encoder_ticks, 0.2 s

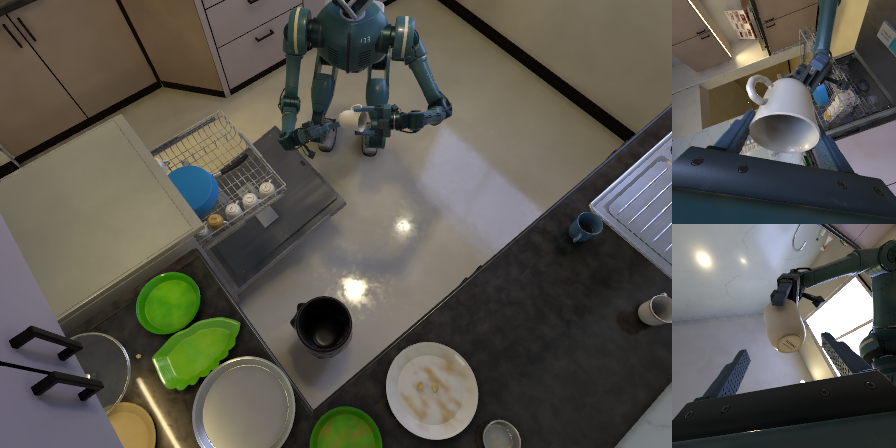R joints 28 5 -9 88 126 -73 -118, 478 -27 823, -6 86 51, -71 32 -63, 98. L joints 51 35 -26 99 117 -66 14, 485 70 876, 5 -99 -10, 53 12 -84, 76. Torso joints 97. Base. Camera 1514 117 2158, -43 -5 -90, -12 99 0
2368,2100,1945,3048,3477,1219,709,98,2624,2443,1757,3175,3382,1298,2209,76,97,0,0,2048

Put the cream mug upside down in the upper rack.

2369,2079,1914,3029,3520,1239,669,98,2623,2443,1758,3175,3383,1299,2210,66,97,0,0,2048
